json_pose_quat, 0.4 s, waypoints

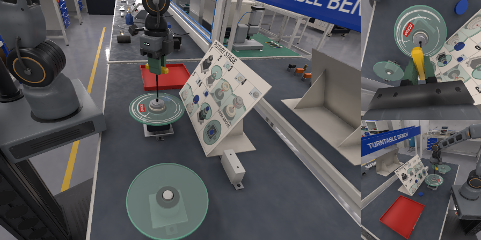R 354 -179 250, 1 -1 -100, 91 42 0, 17. Base. Camera 51 -678 511, 50 60 -63, 80 -60 6
{"arm": {"position": [0.354, -0.179, 0.250], "rotation": [0.005, 0.537, 0.844, -0.003], "gripper": 0.017}, "base": [0.000, 0.000, 0.000]}

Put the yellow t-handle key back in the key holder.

{"arm": {"position": [0.352, -0.180, 0.251], "rotation": [0.003, 0.803, 0.597, -0.001], "gripper": 0.000}}
